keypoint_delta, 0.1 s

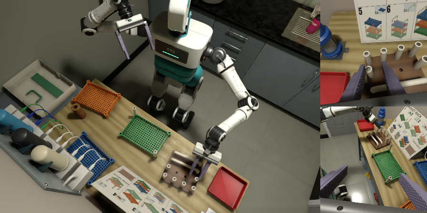R -92 738 705, 34 71 -62, -88 0 -48, 128. L 196 1035 157, -29 77 -57, -89 0 45, 40. Base. Camera 1163, 1 88 47, 100 -1 0

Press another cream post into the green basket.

R500500500 L510503491502502498503501499 B500500500
